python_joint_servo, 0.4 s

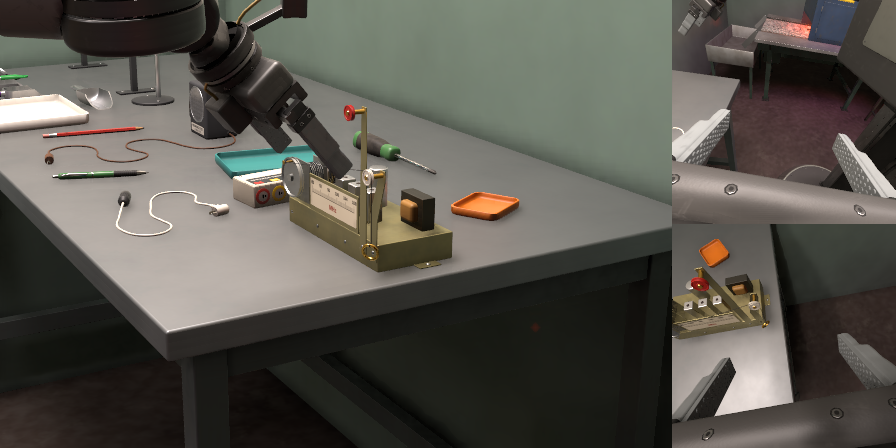R joints 89 70 -83 125 -77 -33 -29, 534 -447 172, 63 -13 -76, -20 -98 0, 110. L joints 46 44 -34 130 -63 27 -116, 350 89 222, -28 -90 -33, -95 31 -6, 110. Torso joints 694. Camera -213 -1271 457, 66 69 -31, 72 -69 0
right.servo_j([1.555, 1.228, -1.448, 2.178, -1.345, -0.580, -0.508])
right.gripper.move(0.110)
left.servo_j([0.803, 0.774, -0.601, 2.272, -1.096, 0.469, -2.028])
left.gripper.move(0.110)
torso.move(0.694)

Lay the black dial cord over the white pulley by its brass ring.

right.servo_j([1.589, 1.230, -1.458, 2.201, -1.378, -0.560, -0.474])
left.servo_j([0.801, 0.775, -0.601, 2.272, -1.096, 0.468, -2.030])
